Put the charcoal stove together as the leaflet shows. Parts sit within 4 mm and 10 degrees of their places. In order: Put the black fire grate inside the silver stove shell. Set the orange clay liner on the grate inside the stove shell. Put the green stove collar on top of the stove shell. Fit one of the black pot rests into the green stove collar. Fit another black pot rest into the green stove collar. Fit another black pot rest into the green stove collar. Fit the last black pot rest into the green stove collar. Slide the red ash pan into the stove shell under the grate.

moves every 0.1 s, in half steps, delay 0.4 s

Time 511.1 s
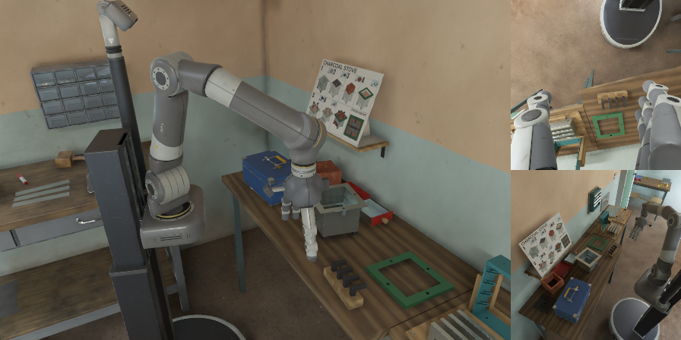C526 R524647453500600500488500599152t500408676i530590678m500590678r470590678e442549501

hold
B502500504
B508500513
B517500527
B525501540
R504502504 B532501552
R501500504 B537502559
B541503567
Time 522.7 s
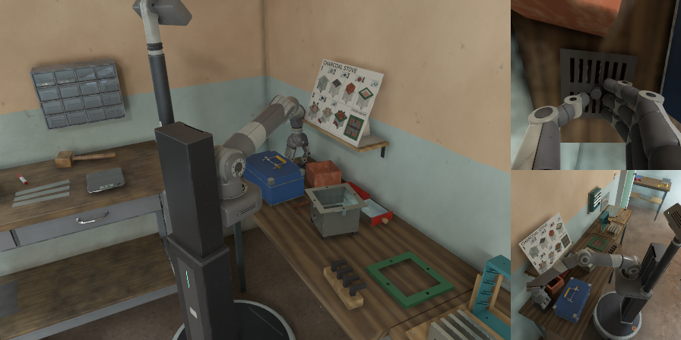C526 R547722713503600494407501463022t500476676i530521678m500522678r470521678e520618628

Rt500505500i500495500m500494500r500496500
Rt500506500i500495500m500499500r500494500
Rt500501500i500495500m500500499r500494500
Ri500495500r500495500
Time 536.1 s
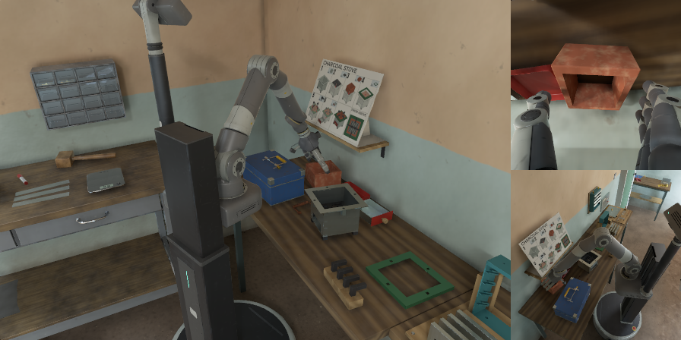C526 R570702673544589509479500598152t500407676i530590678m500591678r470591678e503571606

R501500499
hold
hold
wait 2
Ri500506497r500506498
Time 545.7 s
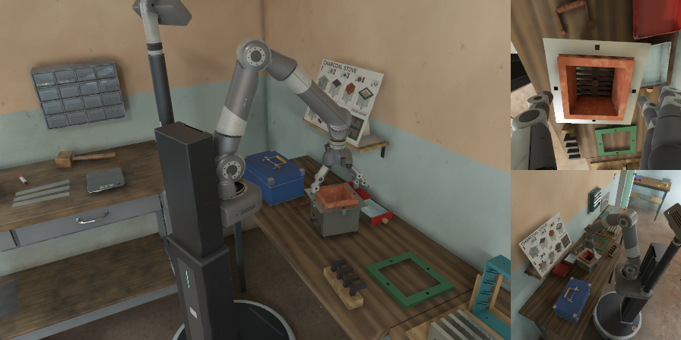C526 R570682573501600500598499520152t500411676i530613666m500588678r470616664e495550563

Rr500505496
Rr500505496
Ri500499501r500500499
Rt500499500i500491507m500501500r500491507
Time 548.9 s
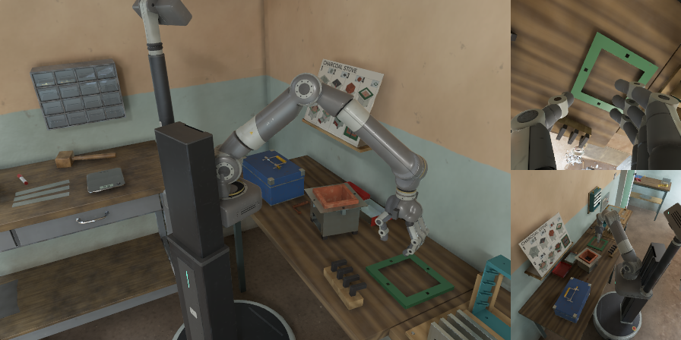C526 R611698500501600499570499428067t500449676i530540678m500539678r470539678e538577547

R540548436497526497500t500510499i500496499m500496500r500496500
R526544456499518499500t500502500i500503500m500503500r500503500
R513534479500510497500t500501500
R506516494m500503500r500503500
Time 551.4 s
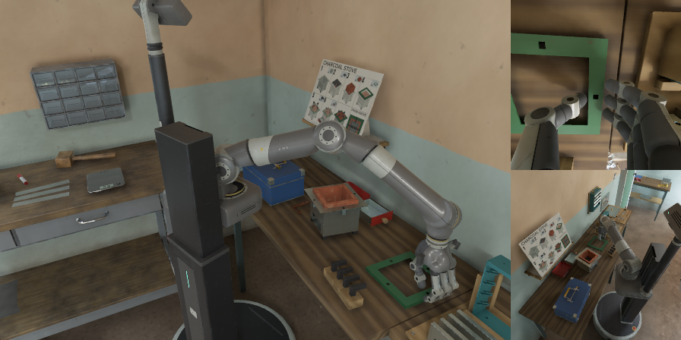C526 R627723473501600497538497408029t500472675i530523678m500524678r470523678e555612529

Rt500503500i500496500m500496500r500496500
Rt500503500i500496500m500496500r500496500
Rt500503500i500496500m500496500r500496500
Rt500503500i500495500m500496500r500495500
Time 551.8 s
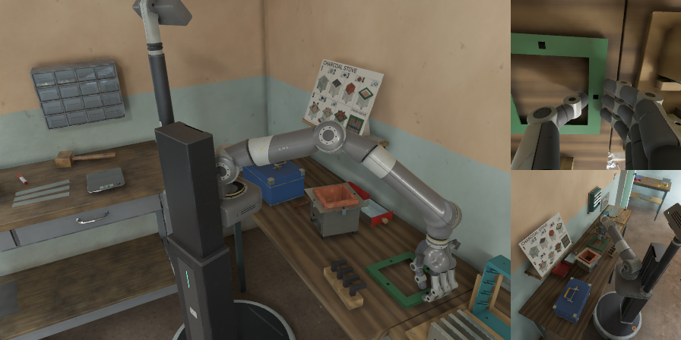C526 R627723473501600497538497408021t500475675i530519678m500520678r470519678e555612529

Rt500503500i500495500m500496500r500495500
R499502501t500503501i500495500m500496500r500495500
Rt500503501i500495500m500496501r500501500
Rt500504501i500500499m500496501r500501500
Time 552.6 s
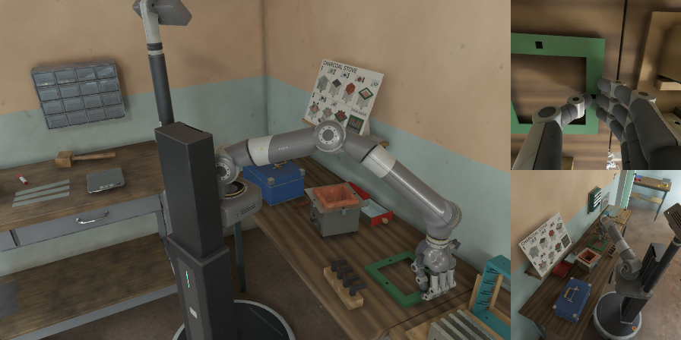C526 R627723473501600497538497408007t500481676i530511679m500511678r470511678e555612529

Rt500521489i500486495m500484494r500487495
Rt500525487i500485494m500483493r500486494
Rt500525487
hold
hold
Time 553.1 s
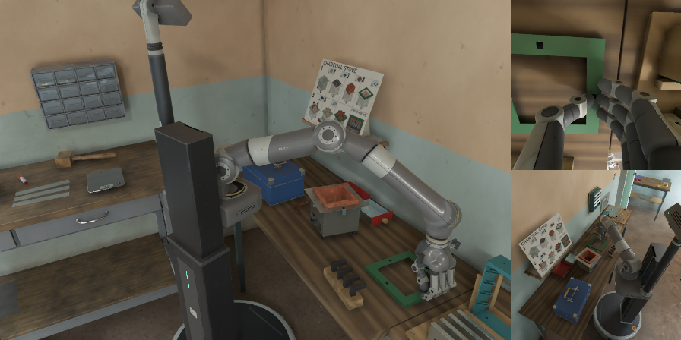C526 R627722473501600497538497408004t500484676i530511678m500511679r470512678e555612529

R500494500
R500480500
R500462500
R494446506
R480428526
R466412548501502501500
R452406565501504501500
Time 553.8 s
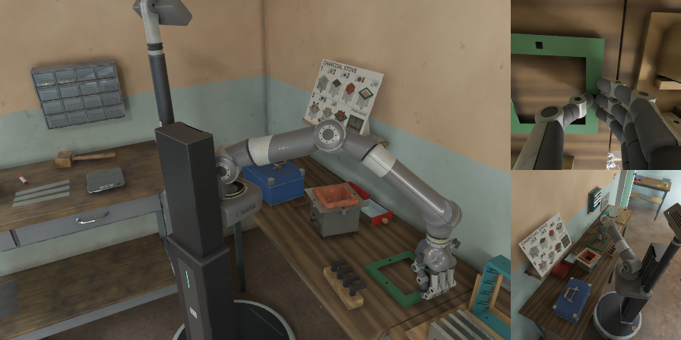C526 R627721473501600497538497408004t500484676i530511678m500511679r470511678e554611530

R445410573503504503500
R444414577503504503500
R441418580503506503500
R438422585501506501500
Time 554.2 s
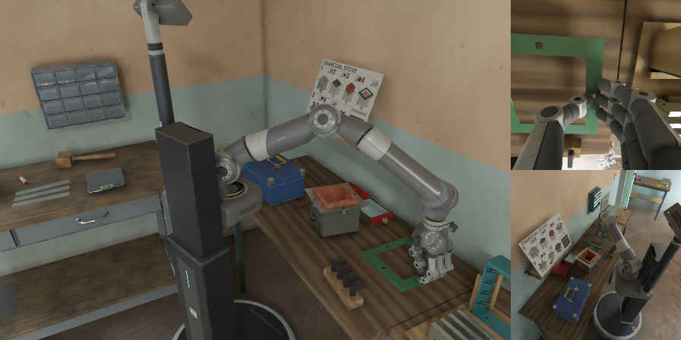C526 R623706478502600497538496407004t500483676i530511678m500511679r470511678e550597536

R437430590500506503500
R436442597500506503500
R434454601500506503500
R433468605500506503500
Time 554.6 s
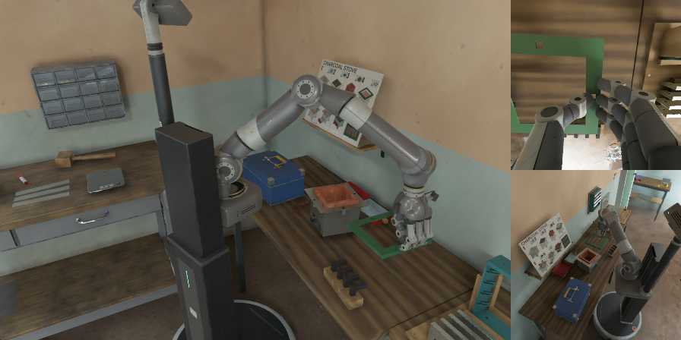C526 R611688495502600497534497406004t500483676i530511678m500511679r470511678e537577550

R434480607497508503500
R433490608496508501500
R432498609497508500500
R439506600497508500500
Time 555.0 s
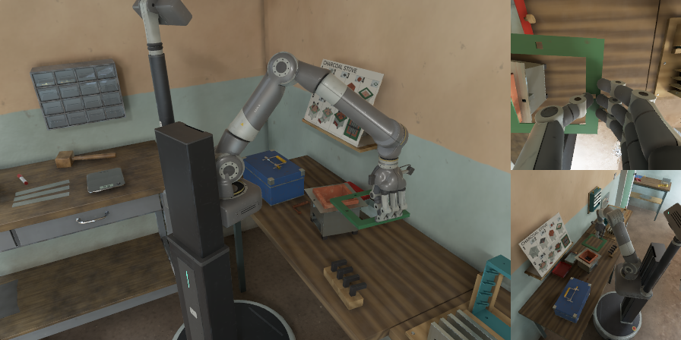C526 R597675516502600496530495405004t500483676i530511678m500511679r470511678e518561562

R448512584497506503500
R467520557500504503500
R483522528501502501500
R494514509
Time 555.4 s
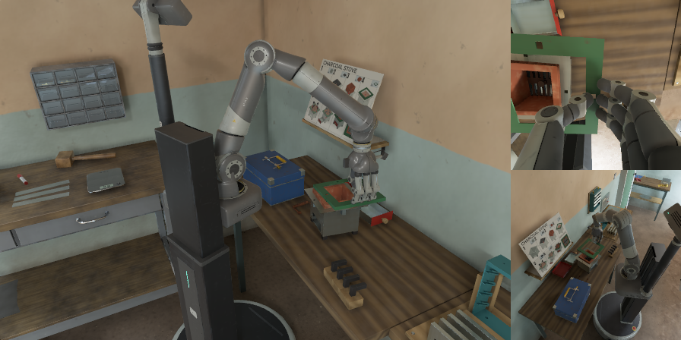C526 R582672539503600492524492403004t500483676i530511678m500510679r470511678e499552568

hold
R500500500
hold
hold
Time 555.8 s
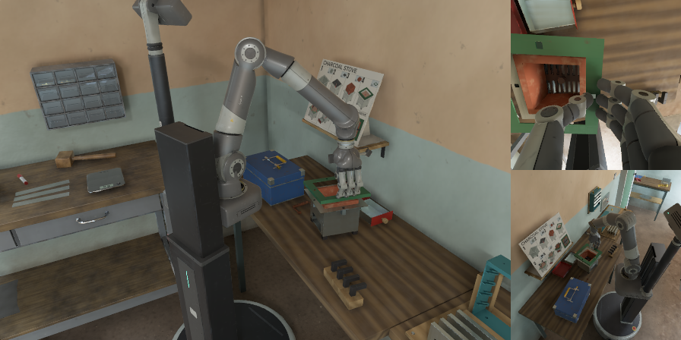C526 R574676552502599490521490403004t500483676i530511678m500510679r470511678e493550570

R501502501500502503500
R503506503499502507500
R506512503499502507500
R504516501
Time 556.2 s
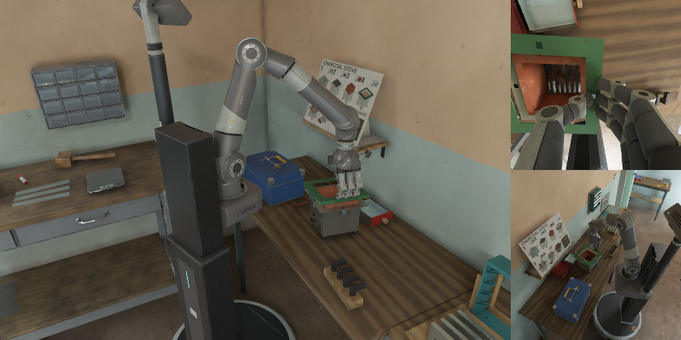C526 R574677552502600490521490403004t500483676i530511678m500510679r470511678e493551570

R499514499500500500500
R494508497
R494504500501500499500
R496504499503500497500
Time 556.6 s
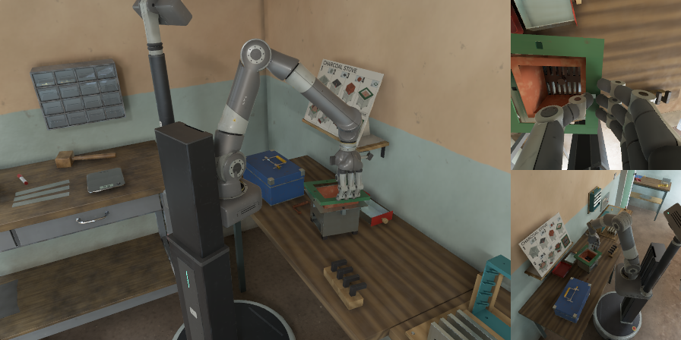C526 R575679553498599489520489403004t500483676i530511678m500510679r470511678e497552573

R496506499503500494500
R497506497
R499506496501500496500
R503508494
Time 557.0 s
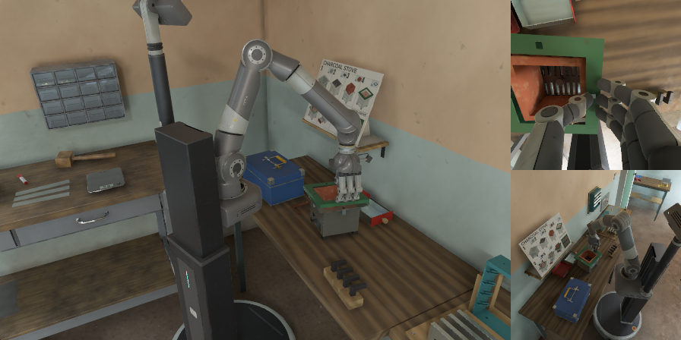C526 R574682553499599488520489403004t500483676i530511678m500510679r470511678e497553574

hold
hold
R499498499
hold
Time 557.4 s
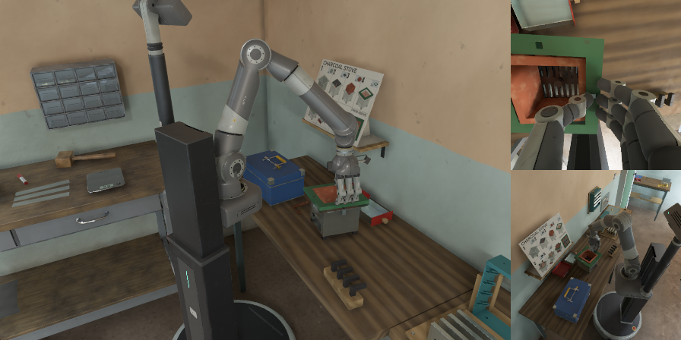C526 R574683552503599489519489403004t500483676i530511678m500510679r470511678e496552573

R499500499500500500500t500525487
Rt500519490i500491496m500490495r500492496
Rt500508496i500500499m500499498r500500499
Rt500499499i500506500m500506499r500505500
Rt500498500i500507501m500507500r500506501
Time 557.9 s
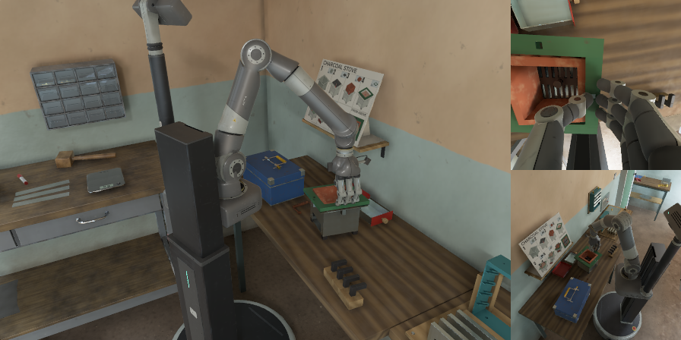C526 R574684552503599489520489403004t500483676i530510678m500510679r470510678e497552573

Rm500507500r500506501
R500496500i500503500m500503500r500503500
R500484500m500501500r500501500
R500470500
R500466500
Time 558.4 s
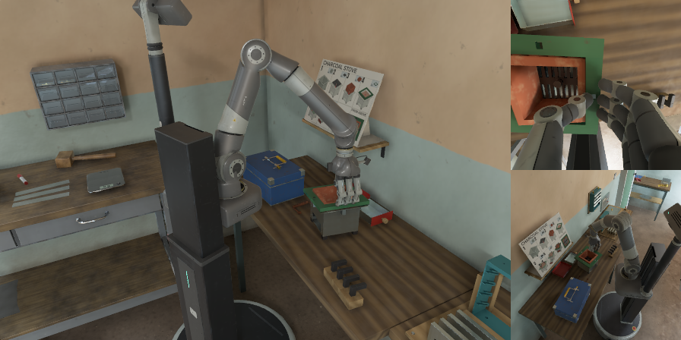C526 R574684551503599489520489403008t500482676i530514678m500514678r470514678e497553573

R500470500
R501482501
hold
hold
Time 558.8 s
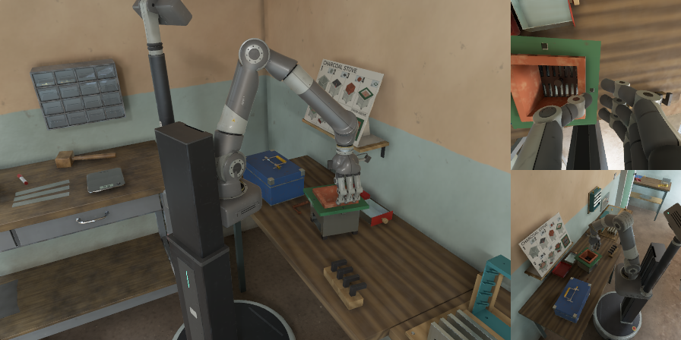C526 R574680551503599489520489403013t500481676i530517678m500517678r470517678e495551571

hold
hold
Ri500500501r500501500
Rt500489504i500516505m500510504r500515504
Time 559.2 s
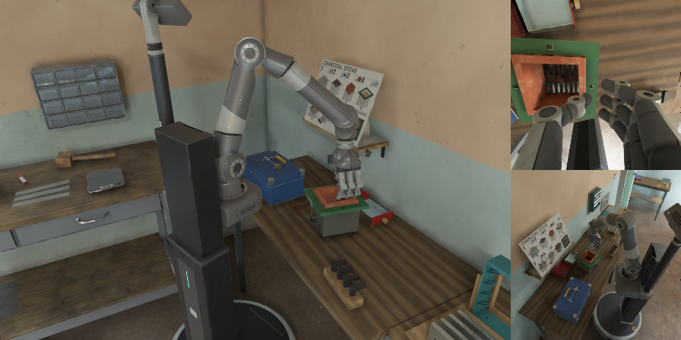C526 R574676551503599489520489403013t500481676i530517678m500517678r470517678e492550570

Rt500468508i500540507m500534507r500548506
Rt500445505i500586492m500558504r500581495
Rt500439498i500588479m500561497r500581483
Ri500565474m500544493r500556480
Rt500474494i500531481r500527485
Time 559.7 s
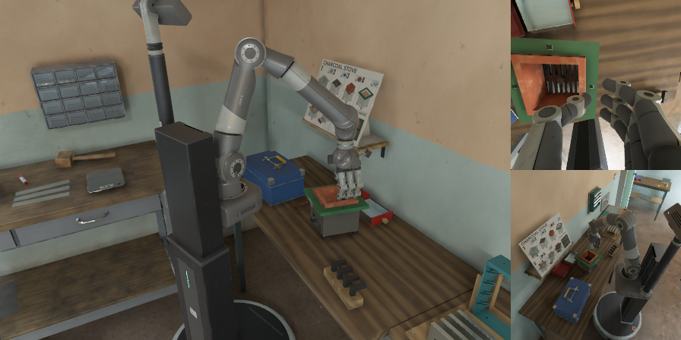C526 R574676551503599489520489403022t500477678i530524681m500522680r470524680e492550570

Rt500484494i500513489r500516489
Rr500512490
R500500497500502500500t500499498m500497500
R498500482500508500500t500510499m500488500
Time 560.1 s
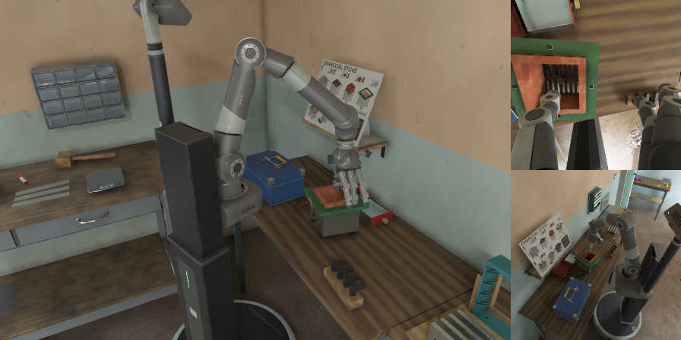C526 R574676551503599489520489403145t500418680i530615665m500586680r470610668e492550570

R498498462500518500500t500511500
R497498435503532500500t500511499m500490499
R498502411503546500500t500508499m500490499e528508500
R496510398503552500500t500507499m500490499e541514504
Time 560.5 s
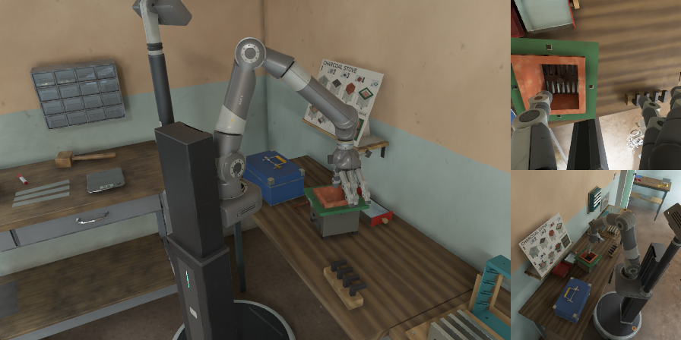C526 R574676551502599489518489402152t500410676i530624657m500588679r470623658e492550570

R496518395503552500500t500506500m500489500
R495524394501552499500t500507500m500488500
R495530397501552499500t500507500m500487500
R495534400500552500500t500508500m500488500
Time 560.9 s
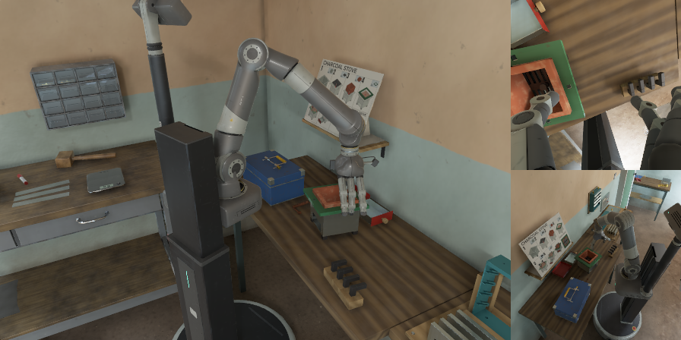C526 R573677535499600491491491401126t500423676i530624657m500573678r470624657e496551569

R495538400500552500500t500508500m500495500
R495540400499552499500t500509500m500495500
R494540401500552497500t500509500m500496500
R495540402500550497500t500510500
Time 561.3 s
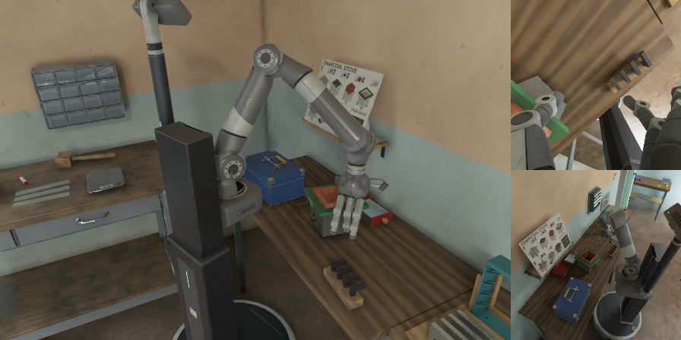C526 R572682512496600494452493413105t500430676i530624657m500558678r470624657e509557568

R496542404499548499500t500499500m500498500
R496546415499544499500t500504500i500497503m500488499r500498503
R495548428500538497500t500501500i500501500m500499500r500501500
R497542455500524497500t500504500m500502500
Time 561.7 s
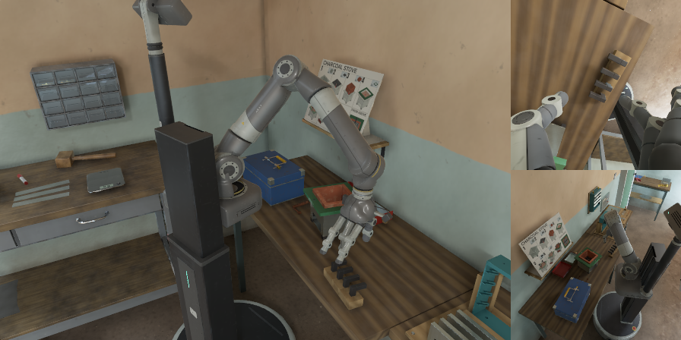C526 R571691490495600496421493439090t500439676i530624657m500552678r470624657e526566561

R498532479499510499500t500504500r500501499
R500516497t500504500m500503500
hold
hold
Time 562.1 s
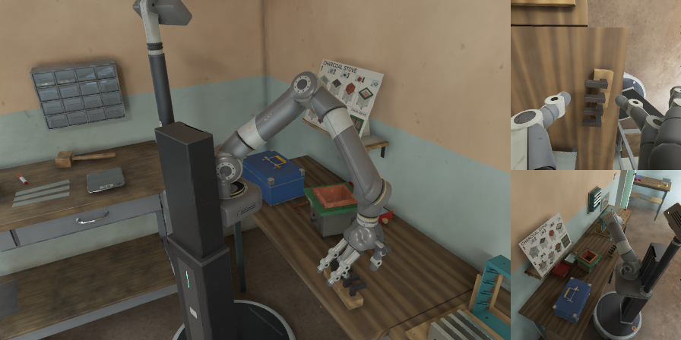C526 R570702472494600499406494466081t500442676i530624658m500546678r470624657e539578550

hold
R499512499499502499500t500504500m500496500
R499526499499504496500t500505500m500495500
R497530500m500495500
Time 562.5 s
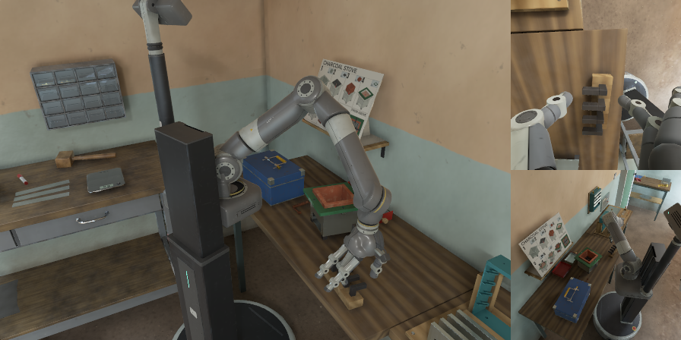C526 R570705471494600498405494468082t500446676i530625657m500551678r470625657e541581548

R500526500t500508500m500492500
R501524501t500512500m500488500
R500520500t500512500m500488500
R500510500t500501500m500499500
